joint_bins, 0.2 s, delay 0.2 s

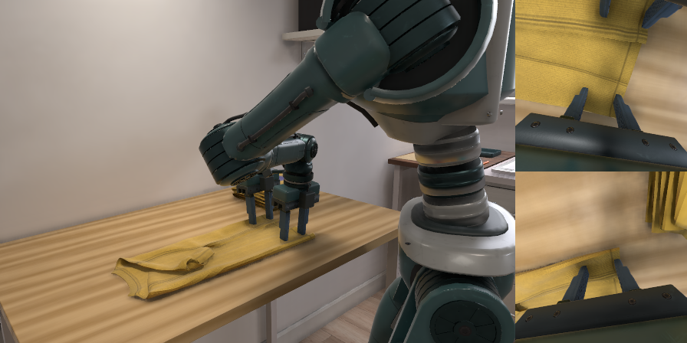R joints 83 45 -121 101 -97 56 86, 396 -218 821, -8 5 -100, -47 -88 -1, 47. L joints 55 -11 -99 83 50 -83 70, 289 -152 818, 10 -4 -99, -48 -88 -2, 47. Torso joints 465. Base. Camera 23 717 1186, 37 -90 -23, -93 -37 -2

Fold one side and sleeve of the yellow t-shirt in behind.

126 127 128 126 127 126 128 110 128 128 128 127 128 128 128 109 128 128 128 128
